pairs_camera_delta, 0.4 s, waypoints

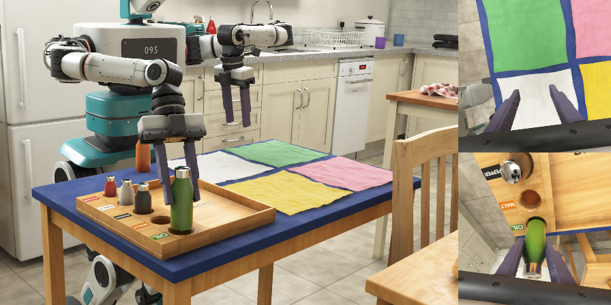R -93 88 1104, 17 96 -21, 92 -7 39, 44. L 27 -97 1689, 10 92 37, 66 22 -72, 64. Base. Camera 480, 3 -96 -26

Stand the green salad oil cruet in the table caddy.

R: position x=+0 y=+6 z=+0 grip=-6 | L: position x=+0 y=+0 z=+0 | base forward=+0 left=+0 turn_left=+0.0
